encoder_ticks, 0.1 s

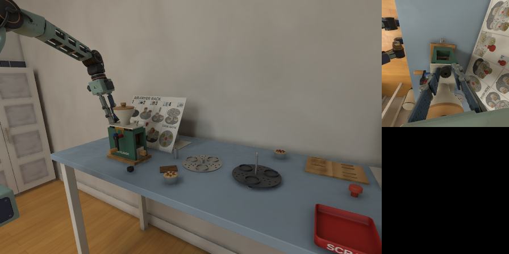R joints -25 30 -15 82 -8 68 90, 577 74 191, 7 -24 -97, 96 27 1, 34. Torso joints 349. Base. Camera -81 -690 373, 86 45 -25, 46 -89 -2
1761,2393,1878,2982,1959,2816,3067,34,349,0,0,2048

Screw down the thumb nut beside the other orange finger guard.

1810,2326,1941,3077,1932,2708,2779,31,348,0,0,2048
